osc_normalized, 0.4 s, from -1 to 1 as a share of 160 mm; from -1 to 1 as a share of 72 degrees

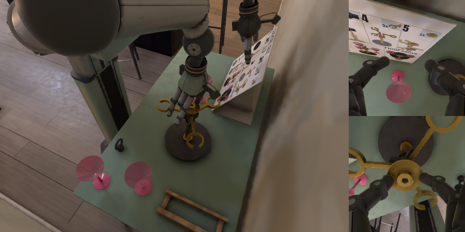R 423 -83 251, 2 -1 -100, -32 -95 1, 35, tips 0 -28 145, 23 89 140, 0 25 147, -23 80 145. L 519 201 302, 30 -2 -95, 21 -97 9, 50, tips 0 35 145, 23 -99 132, 0 -33 146, -23 -102 129. Base. Camera 570 -487 761, -28 53 -80, 88 48 1

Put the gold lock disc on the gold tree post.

[0.003, 0.002, -0.015, 0.000, 0.000, 0.000, 0.68, 0.000, 0.000, 0.000, 0.000, 0.000, 0.000, 0.000, 0.000, 0.000, 0.000, 0.000, 0.000, 0.001, -0.002, 0.000, 0.000, 0.000, 0.000, 0.21, 0.000, 0.000, 0.000, 0.000, 0.000, 0.000, 0.000, 0.000, 0.000, 0.000, 0.000, 0.000, 0.000, 0.000, 0.000]
